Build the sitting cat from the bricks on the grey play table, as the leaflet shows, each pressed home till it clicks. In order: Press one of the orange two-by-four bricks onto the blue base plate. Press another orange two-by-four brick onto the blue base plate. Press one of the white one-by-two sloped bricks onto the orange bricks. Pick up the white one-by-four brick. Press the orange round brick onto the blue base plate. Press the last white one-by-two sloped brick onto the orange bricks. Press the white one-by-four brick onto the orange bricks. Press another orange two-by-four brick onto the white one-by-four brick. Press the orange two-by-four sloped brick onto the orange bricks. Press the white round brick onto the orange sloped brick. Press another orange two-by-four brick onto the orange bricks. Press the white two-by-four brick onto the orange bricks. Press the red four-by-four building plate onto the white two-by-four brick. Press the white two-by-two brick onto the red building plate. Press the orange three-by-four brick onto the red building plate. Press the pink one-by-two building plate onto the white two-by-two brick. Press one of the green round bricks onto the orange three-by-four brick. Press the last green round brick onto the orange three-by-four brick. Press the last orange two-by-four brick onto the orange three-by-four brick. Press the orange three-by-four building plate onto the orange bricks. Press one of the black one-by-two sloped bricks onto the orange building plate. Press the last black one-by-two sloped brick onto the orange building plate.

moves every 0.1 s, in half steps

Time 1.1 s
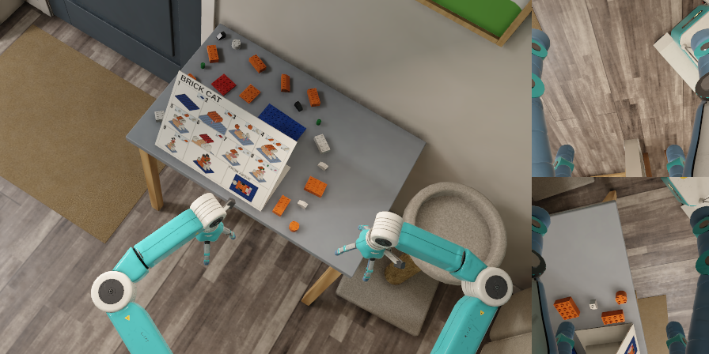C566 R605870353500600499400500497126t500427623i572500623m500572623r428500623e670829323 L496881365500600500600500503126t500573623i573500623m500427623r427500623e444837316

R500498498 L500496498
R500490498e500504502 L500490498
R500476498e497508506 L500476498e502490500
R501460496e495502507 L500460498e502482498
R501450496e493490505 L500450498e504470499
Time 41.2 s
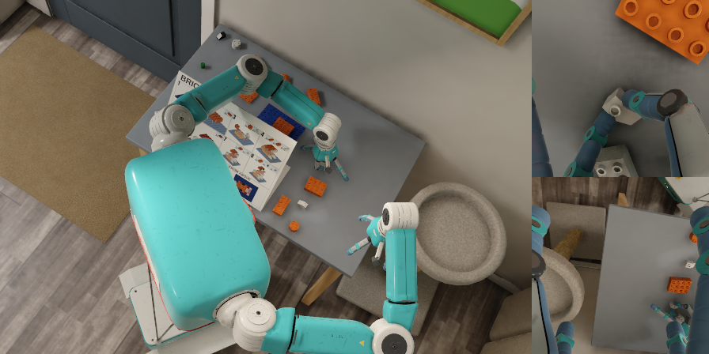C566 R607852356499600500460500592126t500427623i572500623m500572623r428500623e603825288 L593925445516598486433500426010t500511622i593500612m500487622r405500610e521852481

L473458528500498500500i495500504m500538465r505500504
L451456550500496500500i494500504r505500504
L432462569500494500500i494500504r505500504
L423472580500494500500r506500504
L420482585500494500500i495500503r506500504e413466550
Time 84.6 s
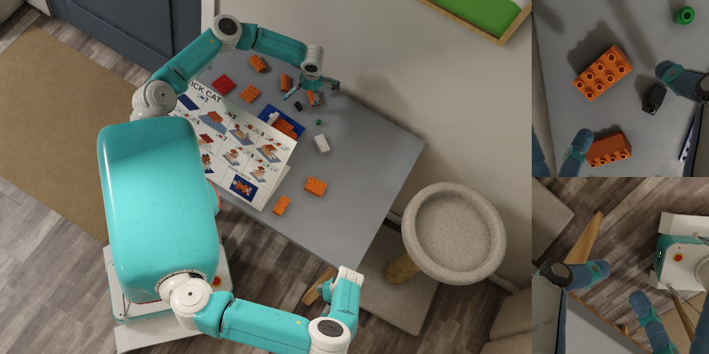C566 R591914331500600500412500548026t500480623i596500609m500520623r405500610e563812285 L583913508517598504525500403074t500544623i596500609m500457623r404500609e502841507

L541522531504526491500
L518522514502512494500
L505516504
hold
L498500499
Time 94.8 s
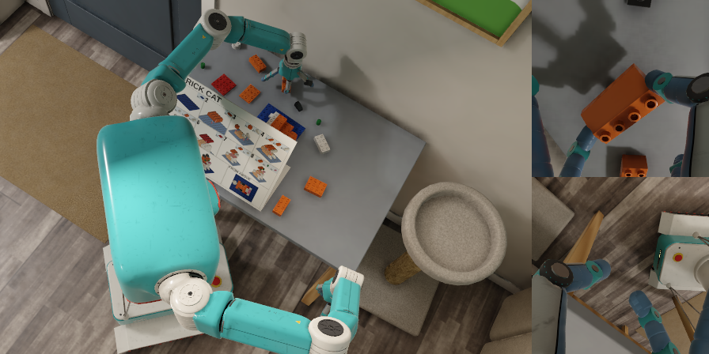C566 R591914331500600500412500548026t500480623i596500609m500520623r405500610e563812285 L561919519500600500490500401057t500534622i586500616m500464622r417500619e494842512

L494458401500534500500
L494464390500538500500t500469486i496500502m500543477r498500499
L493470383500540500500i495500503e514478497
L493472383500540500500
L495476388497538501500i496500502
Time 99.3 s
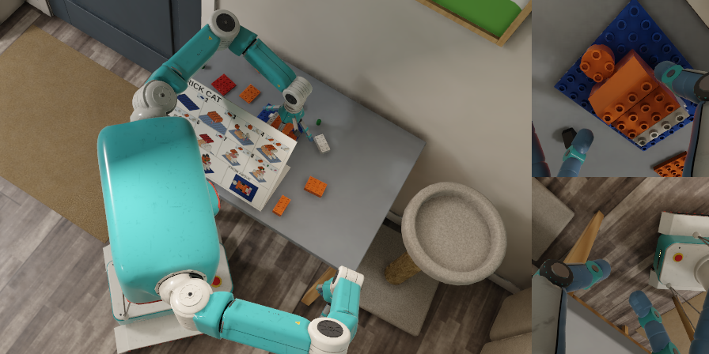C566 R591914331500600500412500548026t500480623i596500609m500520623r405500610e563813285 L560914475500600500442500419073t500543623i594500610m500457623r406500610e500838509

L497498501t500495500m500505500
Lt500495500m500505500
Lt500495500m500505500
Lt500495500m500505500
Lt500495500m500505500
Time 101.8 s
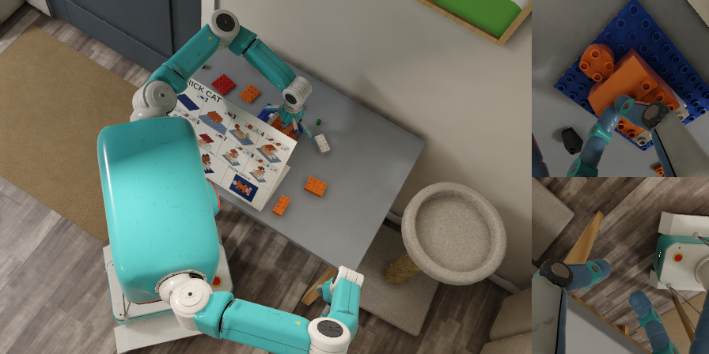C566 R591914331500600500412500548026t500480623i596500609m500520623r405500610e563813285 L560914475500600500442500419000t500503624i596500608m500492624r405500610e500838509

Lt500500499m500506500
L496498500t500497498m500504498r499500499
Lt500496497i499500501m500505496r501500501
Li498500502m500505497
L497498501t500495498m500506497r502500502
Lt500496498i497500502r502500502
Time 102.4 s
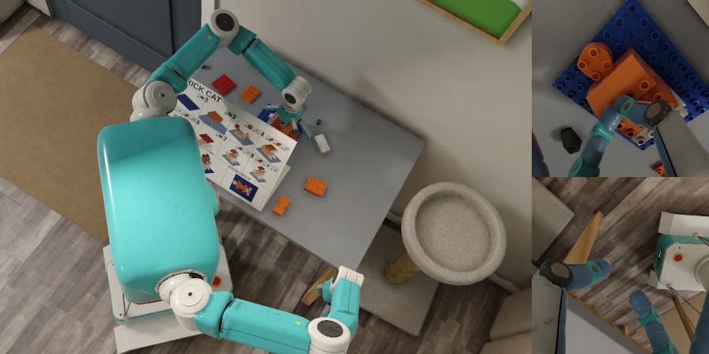C566 R591914331500600500412500548026t500480623i596500609m500520623r405500610e563813285 L559914475500600500442500419000t500503623i595500609m500493623r406500611e499838509

Li497500503m500506497
L497498501i497500503r502500502
Li497500502m500505497
L496498500i495500504
Lt500497498i495500503
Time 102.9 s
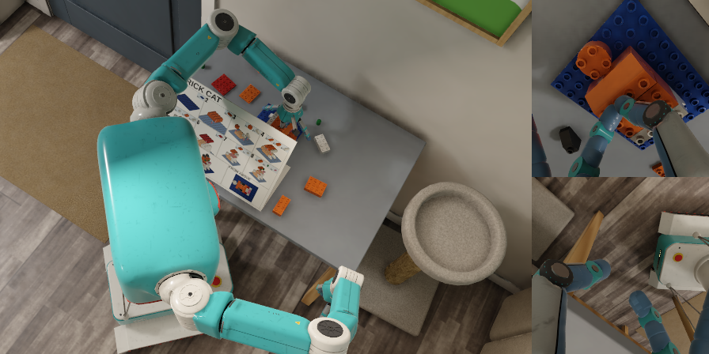C566 R591914331500600500412500548026t500480623i596500609m500520623r405500610e563813285 L559914476500600500442500419000t500503623i590500613m500493623r409500613e499838510

L497496501
L497496501
L497498501
L497498501t500497498
Lm500504497
L497498501
L496498500
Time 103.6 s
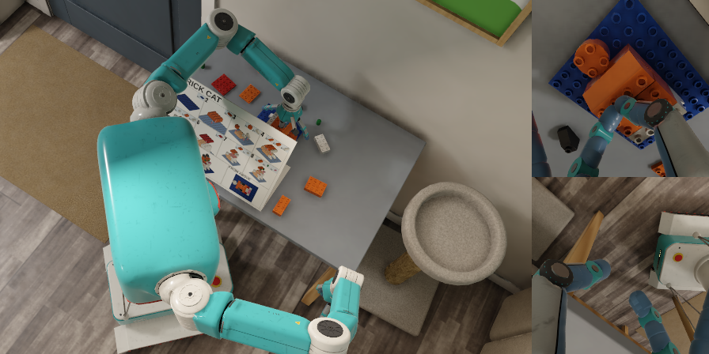C566 R591914331500600500412500548026t500480623i596500609m500520623r405500610e563813285 L559914476500600500442500419000t500503623i586500616m500493623r409500613e499838510

Lm500504498
L497496501
hold
L497498501
L497504501t500498498
L498510499
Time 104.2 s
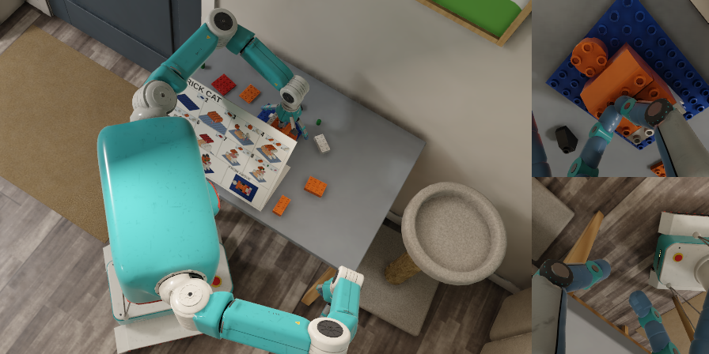C566 R591914331500600500412500548026t500480623i596500609m500520623r405500610e563813285 L558915476500600500442500419000t500503623i586500616m500493623r409500613e498838510

L501516498
L501522496
L502528494t500486491m500518488
L504534491t500476481i499500501m500530474r501500501
L501530492t500471474i497500502m500535464r503500502
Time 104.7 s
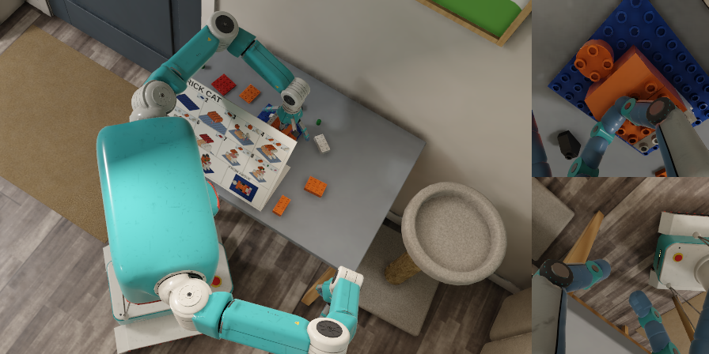C566 R590914331500600500412500548026t500480623i596500609m500520623r405500610e563813285 L560917476501600501442501418000t500503622i586500616m500497618r409500613e500840509

Lt500471477i496500503m500531472r504500503
L497526492t500503501i511500492m500495505r494500495
Lm500497505
hold
hold
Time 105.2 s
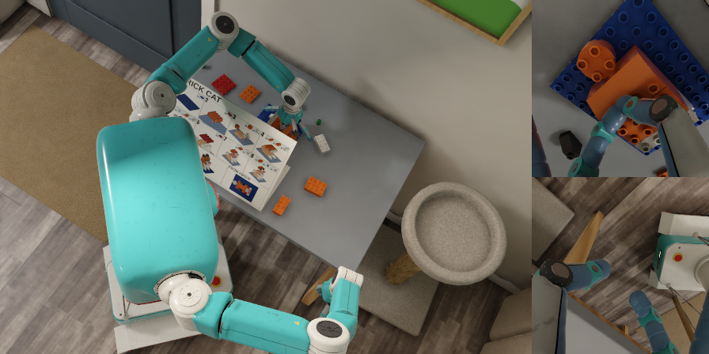C566 R590914331500600500412500548026t500480623i596500609m500520623r405500610e563813285 L560917477501600501442501418000t500505622i596500609m500498619r405500609e500840509

R494496515501502503500t500504500m500496500r498500498 L495514496t500505502m500493505
R487492532503506503500t500505500m500495500 L496502499t500505501
R475488559504514506500t500505500m500495500 L498500499
R463484582505518509500t500505500m500494500r498500498e512496546 L496500499
R456482599508520512500t500505500m500494500e513496559 L496498499m500492504
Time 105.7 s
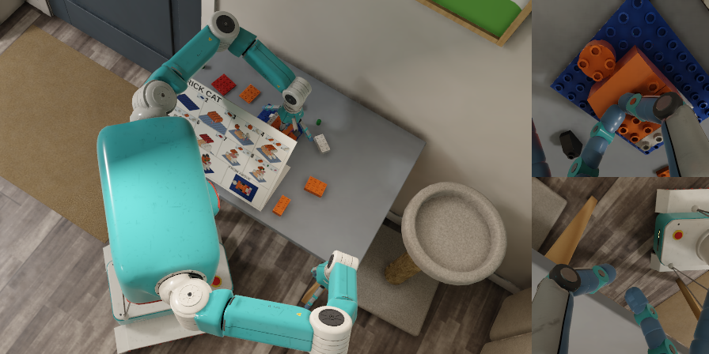C566 R585912343495600503417494555016t500486623i596500609m500515623r406500610e565813291 L560916476500600500442500419000t500507622i596500608m500496620r404500609e500840509

R454480606510522513500t500505500m500494500e511496560 L497496501t500503502m500492504
R451482607510524513500t500504498m500494497r498500498e509502559 L498492499t500503502m500491504
R452482606511524511500t500511494i498500502m500483490r500500499e507506559 L497486501t500508502m500487504
R452480606511524511500t500503499i499500500m500495498r498500498e504506560 L496474505t500517501m500484501
R451480607511524511500t500506497i498500502m500490495r499500499e501504563 L490466515498496499500t500519499m500484499
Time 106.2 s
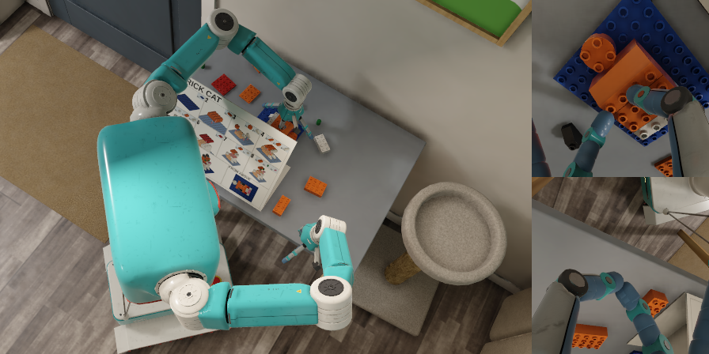C566 R571907376485598516435478572000t500493621i594500610m500504620r408500612e567813308 L560913477500600500442500418026t500520624i596500608m500481624r404500609e499838510

R449480607513522510500t500500501i494500505m500500501r503500502e498504564 L473476547497490497500t500513499
R450482605513522510500t500497502i503500498m500505503r496500496e495502562 L456488584498482495500t500505499
R450480605513524510500t500498502r496500497e491500567 L445498605496478494500m500497500
R452488599512522507500i503500497r495500496 L441504610496478494500m500499500
R463518578511516504500i503500497 L440504614497476492500
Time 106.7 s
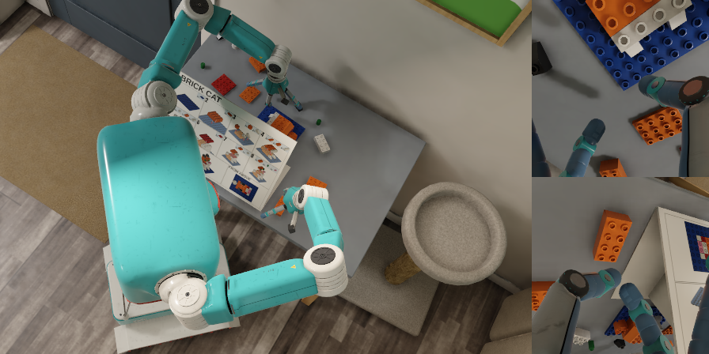C566 R557904405482594530453465581004t500491623i593500611m500508623r407500611e565813327 L547911502506600497458500409043t500528623i596500608m500472623r404500609e480832518

R477548547507510503500i503500497r497500497 L441504612497476492500
R490550520i502500498 L442504613498476493500
R496536505 L442504615498476493500
R498518499 L440504614498476493500
R498506499i502500498r499500499 L441504612498478493500e461486502
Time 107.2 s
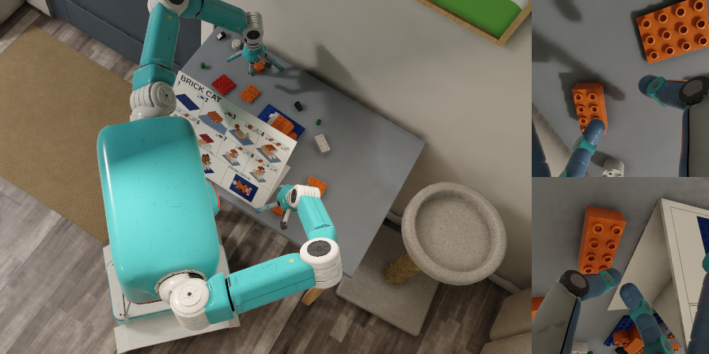C566 R555914409482593533456463582004t500491623i592500612m500509623r404500609e564822333 L531913534513599497480500402043t500528623i596500608m500472623r404500609e462827522

Ri504500496 L440504614498476493500e470490501
L442506613501476492500e478496500
L443506606500478494500
L448504598500480494500
L465508568500486494500
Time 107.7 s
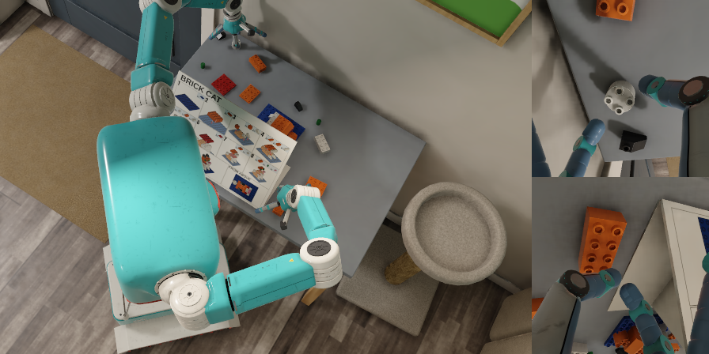C566 R555915409483593533456463582004t500491623i592500612m500509623r404500608e564822333 L517915560520598499499500400043t500528623i596500608m500472623r404500609e457827522

L481510538501492496500
L490508513
L497504503
hold
hold
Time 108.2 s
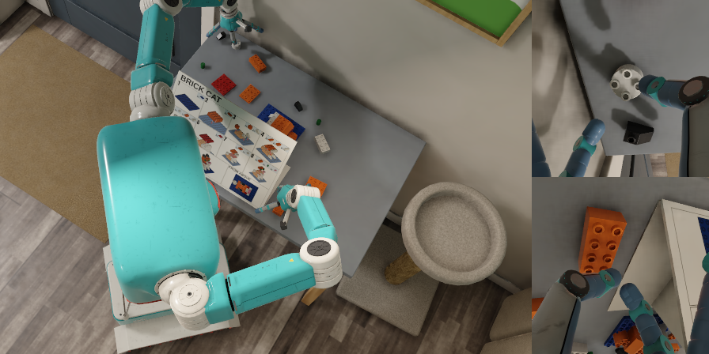C566 R555915409483593533456463582004t500491623i592500612m500509623r404500608e564822333 L515917565521598501502500400043t500528623i596500608m500472623r404500609e457830522

hold
L502506494500502500500
L506516491500504500500
L506526491500504500500
L505530493500504500500t500496500m500505500
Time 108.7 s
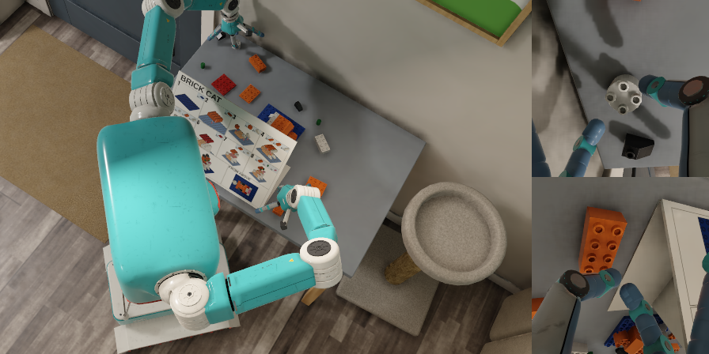C566 R555915409483593533456463582004t500491623i592500612m500509623r404500608e564822333 L516922564521598500500500400043t500528623i596500608m500472623r404500609e458832522

R498498499 L501528496t500489500m500512500
L499522497t500489500
L498510499t500492497i499500501m500512495
Lt500483490i496500503m500527483r503500502
Lt500473482i495500504m500538470r505500504
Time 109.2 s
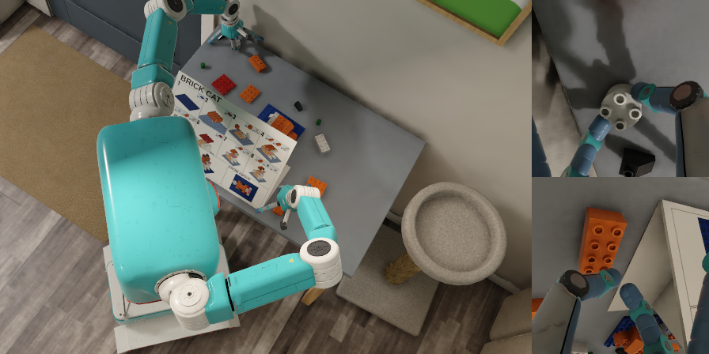C566 R555915409483593533456463582004t500491623i592500612m500509623r404500608e564822333 L516926564521598500499500400027t500520623i595500609m500481623r405500610e460835522

Lt500472481i495500504m500538470r505500504
L498494499t500471480i495500504m500538469r505500504
L501480498500498500500i495500504m500539469r505500504
L504464491500494500500i494500504r506500504
L516460465500474500500i494500504m500539468r506500504
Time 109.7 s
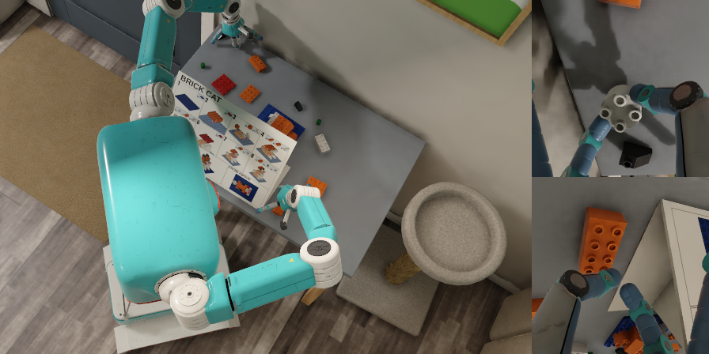C566 R555915409482593533456463582004t500491623i592500612m500509623r404500608e564822333 L517921562521598501504500400025t500519622i587500616m500481622r413500616e459832522

L531466439500454500500i494500504r506500504
L540474426498444499500i494500503r506500503
L542480422498440499500
L541484419500438500500i496500502r503500502
L541484417500438500500i495500502r504500502
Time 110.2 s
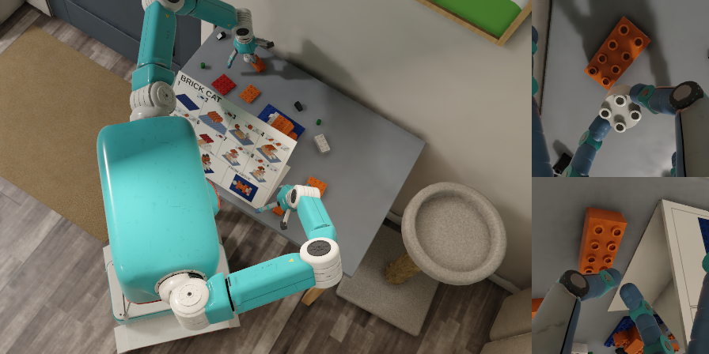C566 R555915409482593533456463582004t500491623i592500612m500509623r404500608e564822333 L527916544518598511549500413025t500519622i580500620m500481622r420500620e459824521

L542484416498434499500
L545484414498432499500r502500501
L545484414499432502500r501500500
L545484414499432502500e562514490
L547484415500432500500
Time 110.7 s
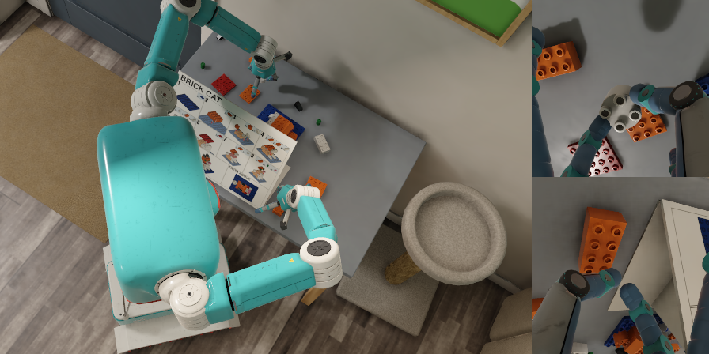C566 R555915409483593533456463582004t500491623i592500612m500509623r404500608e564822333 L539912521508598519591500459025t500519622i576500621m500481622r424500621e471827521

L545484413500434500500m500539469r501500500
L545486414500434500500
L545488413500432500500
L545494414500432500500
L545498414500432500500
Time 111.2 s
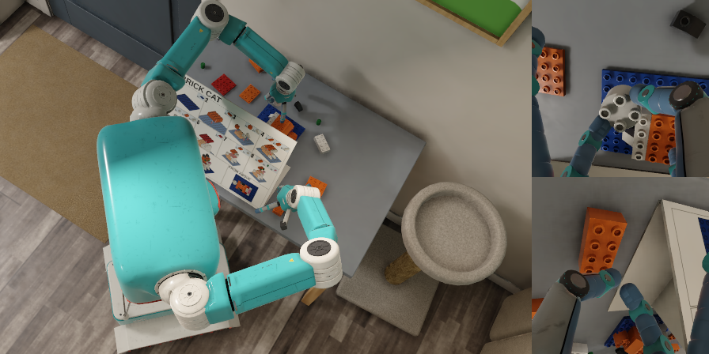C566 R555915409483593533456463582004t500491623i592500612m500509623r404500608e564822333 L552910497496598520598500521025t500519622i576500621m500481622r425500622e492834514

L545500414500434500500
L547500413500434500500
L543504418500434500500e566520449
L541504424501438498500e559514448
L528512445500456500500e540516460
